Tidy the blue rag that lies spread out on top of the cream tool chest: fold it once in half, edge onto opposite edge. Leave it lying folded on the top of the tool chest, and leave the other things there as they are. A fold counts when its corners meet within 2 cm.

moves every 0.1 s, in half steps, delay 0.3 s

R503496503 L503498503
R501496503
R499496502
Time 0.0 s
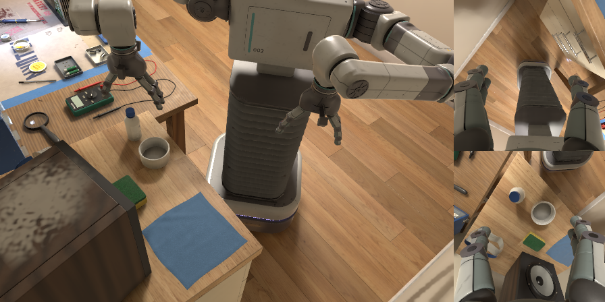C551 R449677433500600500599500486126t500425646i512574647m488574647e425606524 L565679410500600500401500514126t500575645i512426647m488426647e654643429

R494494504498500499500 L502498501
R488490504497502497500
R483488506495502496500
R477486508493502495500
R475486510494502493500
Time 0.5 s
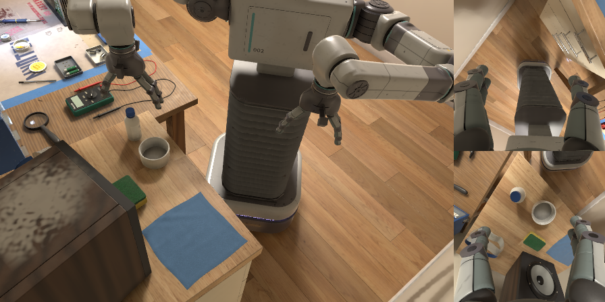C551 R448676433501600499599499485126t500425646i512574647m488574647e425606524 L565680410500600500401500514126t500575645i512426647m488426647e654643429

R470486510493502491500e488522521
R469486509491500490500
R467486509491500490500
R469490509489500489500
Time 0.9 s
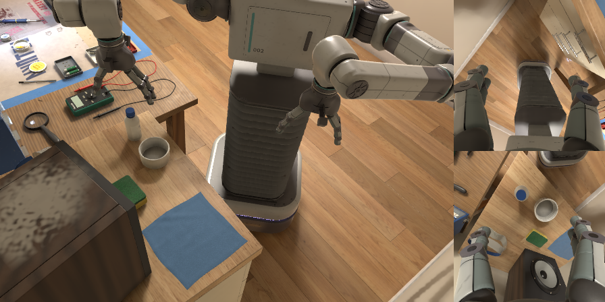C551 R443674434505600495598494484126t500425646i512574647m488574647e422611529 L565680410500600500401500514126t500575645i512426647m488426647e654643429

R470492510490498487500
R473496509489496485500
R477498504489494485500e478560513
R483502500489490485500e477568504
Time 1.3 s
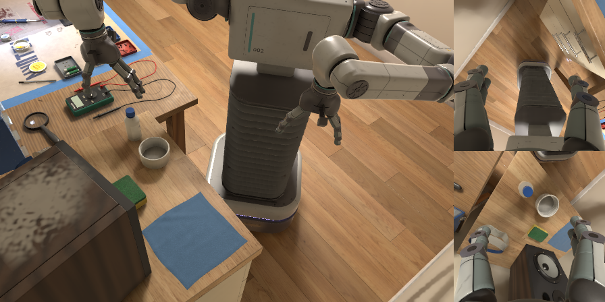C551 R437672435513599489598486485126t500425646i512574647m488574647e418619536 L565680410500600500401500514126t500575645i512426647m488426647e654643429

R489504496487488484500e480568497
R497506490487486484500e481570493
R506504485486484486500e483570483
R514506480486480486500e484574470
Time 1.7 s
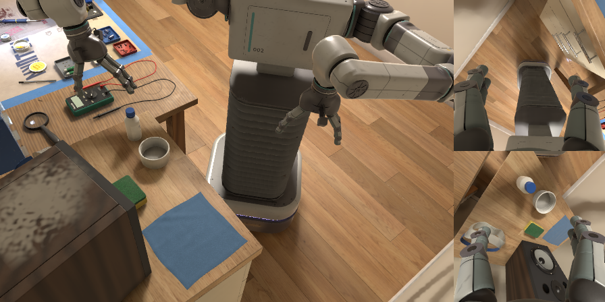C551 R431673435526594480596472492126t500425646i512574647m488574647e414631540 L565680410500600500401500514126t500575645i512426647m488426647e654643429

R523506473485476488500e486570458
R533502465487474489500
R540498462487472491500
R550492459486470492500e495550434
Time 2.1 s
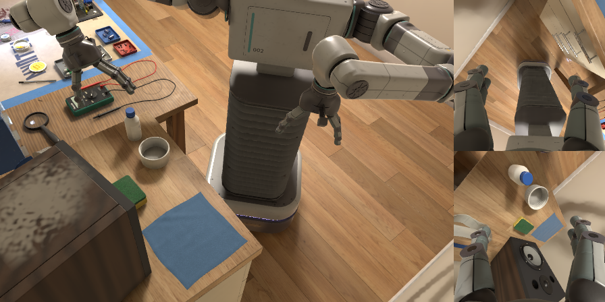C551 R433674431540588475592461508126t500425646i512574647m488574647e411645537 L565680410500600500401500514126t500575645i512426647m488426647e654644429

R554486459486470497500e501534432
R562480455485468499500e504526422 L503496503
R565484454489470500500e508520417
R565486454494474504500e513508417
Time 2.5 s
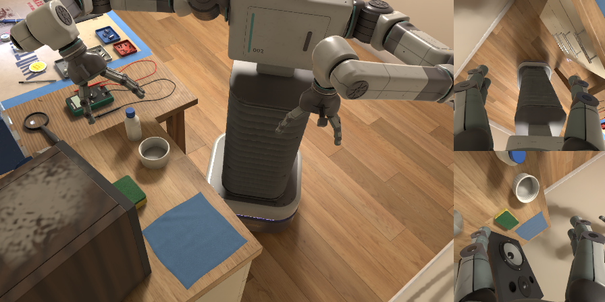C551 R441674422550583476585457531126t500425646i512574647m488574647e409657526 L564680410500600500401500514126t500575645i512426647m488426647e654643429

R564490456499480508500e517498412
R566496457506484513500e522490410
R562502457511490517500e528484412
R559502458512498520500e530476417
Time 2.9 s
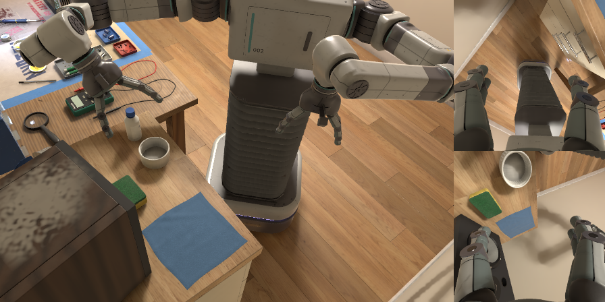C551 R455671412554582482577461551126t500425646i512574647m488574647e410660510 L565679410500600500401500514126t500575645i512426647m488426647e654643429

R554506461514502525500e535470421
R545508466514506529500e537468426
R540502468512510530500e538460435
R534502472509512531500e541462439
